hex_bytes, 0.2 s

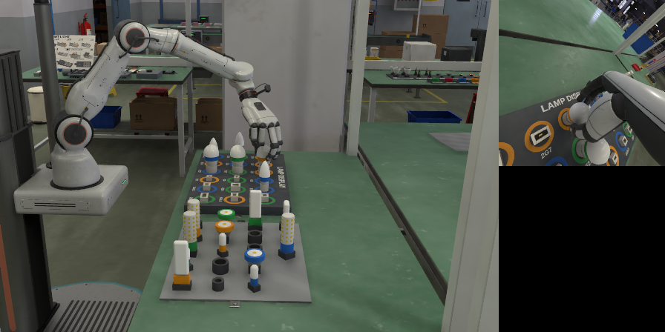R 61 560 1807, -2 100 0, 57 1 -82, 59, tips 21 26 177, 34 106 178, 9 106 178, -14 55 91, -30 55 84. Base. Camera 662, 0 32 95, 100 -1 0

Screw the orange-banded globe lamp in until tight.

8008008007FC7FC3949078008008008008008008008008008018088118077FC80C800800800
